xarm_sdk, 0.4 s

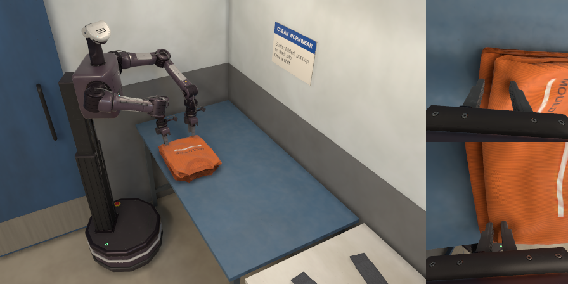R 347 87 887, 9 -7 -99, 44 -89 11, 13. L 507 163 907, -1 -9 -100, 44 -90 7, 44. Base. Camera 627 -1792 2237, 1 81 -58, 100 -2 -1
right.set_servo_cartesian([347.5, 86.5, 887.3, 173.9, -3.0, 26.5])
right.set_gripper_position(104)
left.set_servo_cartesian([507.2, 162.6, 906.9, 175.8, 2.9, 25.8])
left.set_gripper_position(337)
base.move(0.0, 0.0, 0.0)

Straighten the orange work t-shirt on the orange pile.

right.set_servo_cartesian([346.0, 89.8, 900.0, 173.6, -3.4, 26.4])
right.set_gripper_position(208)
left.set_servo_cartesian([507.2, 162.7, 906.9, 175.1, 3.0, 25.7])
base.move(-0.2, 0.0, 0.0)
